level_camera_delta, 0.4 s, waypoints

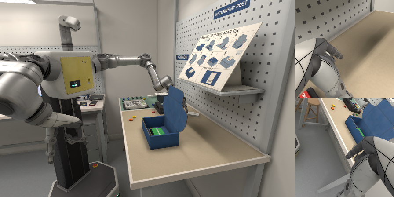R -258 285 423, 0 100 0, 60 0 80, 67, tips 9 -6 134, 16 107 135, 7 47 80, -11 43 72. L 204 373 990, -15 91 -39, -96 -4 28, 74, tips 9 11 133, 16 -112 134, 7 -47 80, -11 -43 71. Base. Camera 425, -1 28 96, 100 2 0

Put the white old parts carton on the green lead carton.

R500500500500500500499t500500500m500500499r500500499 L585517518497508499501t500500500i500500500m500500500r500500500 B500500500
